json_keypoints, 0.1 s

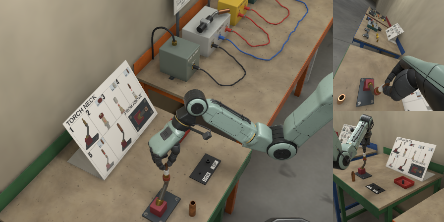R 554 297 232, 0 1 -100, 54 84 0, 0, tips 19 42 148, 22 68 150, 8 53 79, -13 50 71. Camera 101 1042 1434, 35 -59 -73, -87 -50 -2
{"arm": {"points": [555.0, 296.4, 352.2, 549.0, 289.0, 232.1, 559.9, 305.8, 232.2], "thumb": [18.9, 42.4, 148.0], "index": [22.1, 67.5, 150.3], "middle": [8.4, 52.7, 78.9], "ring": [-13.5, 49.7, 71.2]}}

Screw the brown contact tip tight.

{"arm": {"points": [554.3, 296.2, 352.1, 546.4, 290.1, 232.1, 562.6, 302.3, 232.2], "thumb": [21.1, 55.6, 143.9], "index": [24.6, 51.9, 144.5], "middle": [8.4, 53.2, 76.8], "ring": [-13.4, 50.1, 69.2]}}
